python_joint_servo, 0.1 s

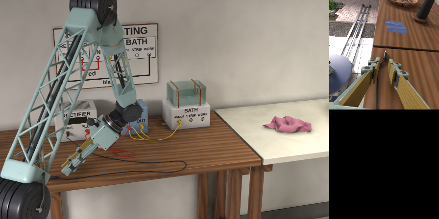R joints 8 40 118 -136 -61 -159, 584 124 48, -32 65 -69, 90 43 0, 27. Torso joints 23. Base. Camera -991 -697 948, 90 25 -35, 26 -97 0
arm.servo_j([0.146, 0.696, 2.065, -2.382, -1.062, -2.783])
arm.gripper.move(0.027)
torso.move(0.023)
base.move(0.000, 0.000, 0.000)

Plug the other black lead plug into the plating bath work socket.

arm.servo_j([0.135, 0.693, 2.080, -2.362, -1.048, -2.786])
